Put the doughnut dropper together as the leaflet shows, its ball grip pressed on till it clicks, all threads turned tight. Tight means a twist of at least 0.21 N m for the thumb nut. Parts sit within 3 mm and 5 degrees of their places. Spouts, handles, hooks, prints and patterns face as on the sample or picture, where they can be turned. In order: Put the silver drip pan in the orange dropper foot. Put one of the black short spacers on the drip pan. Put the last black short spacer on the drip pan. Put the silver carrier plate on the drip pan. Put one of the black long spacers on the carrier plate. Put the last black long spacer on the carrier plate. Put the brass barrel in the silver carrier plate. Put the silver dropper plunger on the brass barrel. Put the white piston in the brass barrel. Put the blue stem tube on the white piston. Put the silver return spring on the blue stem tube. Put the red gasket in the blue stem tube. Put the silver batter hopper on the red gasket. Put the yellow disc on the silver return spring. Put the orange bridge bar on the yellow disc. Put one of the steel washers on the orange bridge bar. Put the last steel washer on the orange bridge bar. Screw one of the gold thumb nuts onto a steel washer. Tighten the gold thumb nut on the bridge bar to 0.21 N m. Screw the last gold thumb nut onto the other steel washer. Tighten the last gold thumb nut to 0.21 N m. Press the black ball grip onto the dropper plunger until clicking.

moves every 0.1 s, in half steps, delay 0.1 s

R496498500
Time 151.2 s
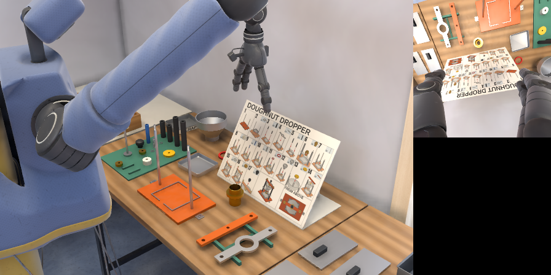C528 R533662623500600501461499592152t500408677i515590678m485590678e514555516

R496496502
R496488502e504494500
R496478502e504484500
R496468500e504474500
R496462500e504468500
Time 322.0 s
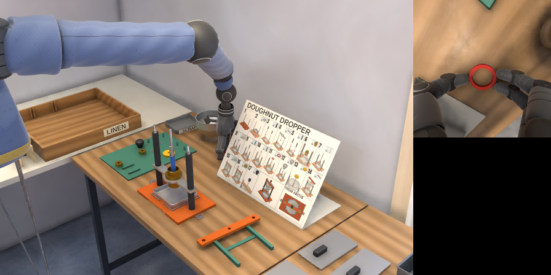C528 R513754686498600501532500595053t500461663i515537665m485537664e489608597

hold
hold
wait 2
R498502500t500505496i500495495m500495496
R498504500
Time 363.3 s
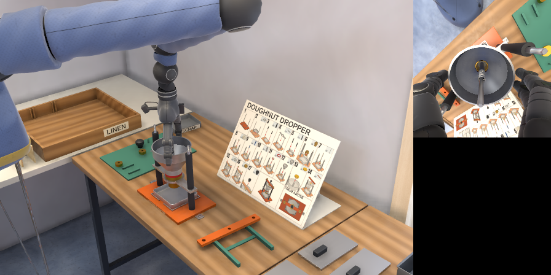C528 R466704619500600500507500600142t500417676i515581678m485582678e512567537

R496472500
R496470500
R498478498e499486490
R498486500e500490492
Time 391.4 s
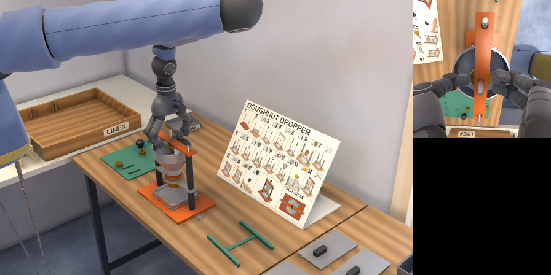C528 R466699618501600500421501439042t500467658i515531660m485531660e513567534

R496470500
R496474500
R498482500
hold
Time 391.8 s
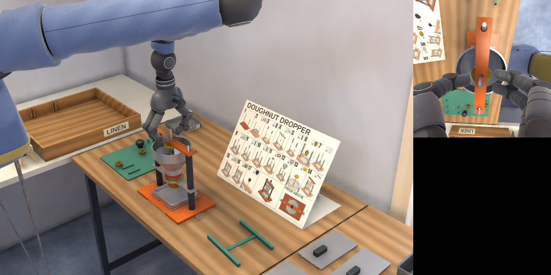C528 R466694617501600500421501439042t500467658i515531660m485531660e512563533

hold
R496498500
hold
R494496502t500505500i500496500m500496500
R492494508500504500500t500506500i500490500m500490500
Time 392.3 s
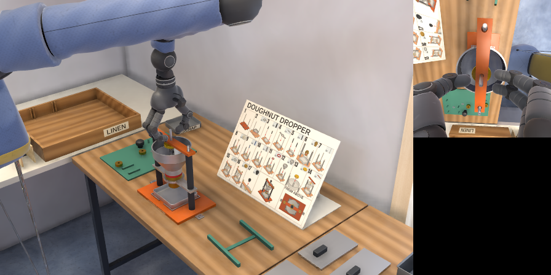C528 R466693618501600500421501439042t500467658i515531660m485531660e512563533

R489490519500508500500i500494500m500495500
R482484539500516500500t500503500i500495500m500495500
R479480557500524500500t500502500i500497500m500496500
R482478579500530500500t500502500i500497500e486490571
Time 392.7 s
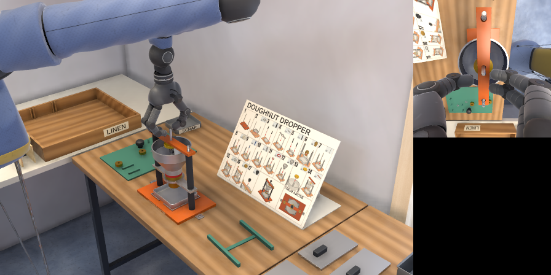C528 R464691624501600500416501446029t500473659i515524660m485524660e512562538

R487480593500536500500t500503500m500498500
R487494601500538498500t500499500
R487514599500538500500t500503499i500497499m500497499
R485532597502538500500t500503500i500499500m500499500
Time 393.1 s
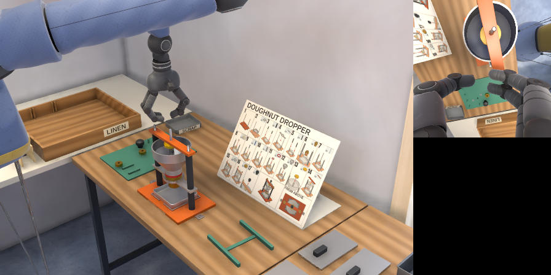C528 R461690643501600499405500470024t500474659i515521660m485521660e508561555

R481546593502538500500t500503499i500498499m500498499e474544587
R479554591502538498500t500501500i500501500m500501500
R477560591502538498500
R477562589502538500500t500500501i500501501
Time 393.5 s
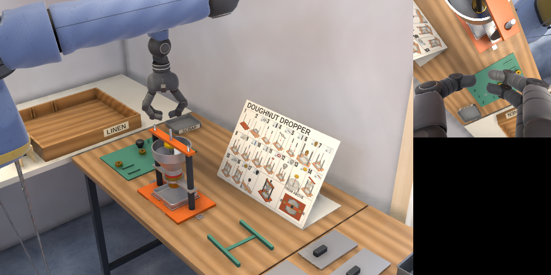C528 R459700664500600499400500498020t500477658i515520659m485520659e503570575

R479564589502540500500
R479564589502540498500e460562574
R479564589504538498500e454562574
R479564589504538498500e452564571
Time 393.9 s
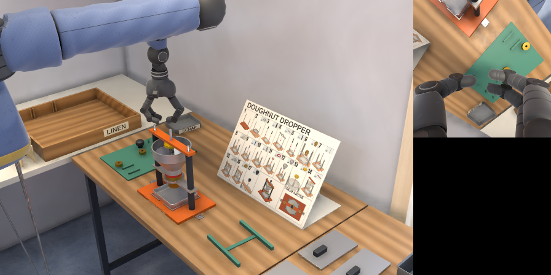C528 R454714683500600499404500527021t500477659i515521660m485521660e494583592

R479562589502538498500
R476570587502538498500
R479566589504538498500
R480572583504536498500
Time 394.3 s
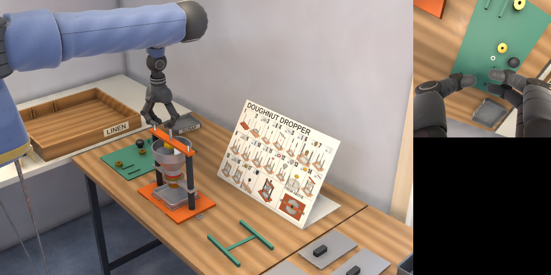C528 R451729702500600499415501553021t500477659i515521660m485521660e482596608

R482576573502532500500
R487576551502522500500
R493570528504512498500e455552530
R499552510
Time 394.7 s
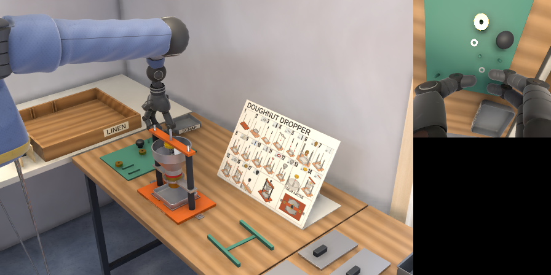C528 R448745716499600499428500569021t500477659i515521660m485521660e468611620

R498532500
R500512498
hold
hold
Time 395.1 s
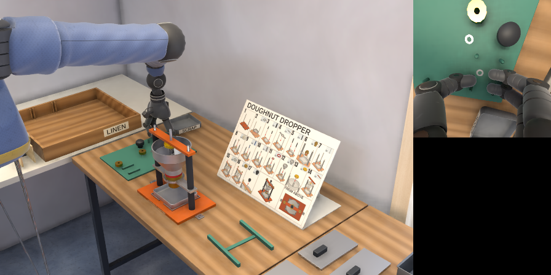C528 R448751717500600500428500570021t500477659i515521660m485521660e465616622

hold
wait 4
R500506496
R502512492
R502516492
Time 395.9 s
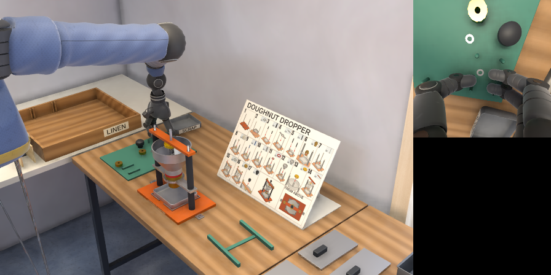C528 R448752716500600500428500569021t500477659i515521660m485521660e465616622

R500514498
R498510500
hold
hold
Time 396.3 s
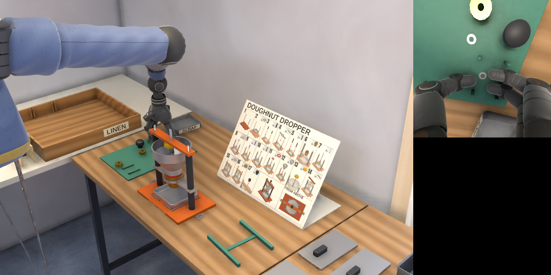C528 R449754715500600500428500569021t500478658i515521660m485521660e465618621

R496502498
R496502496
hold
Ri500501501
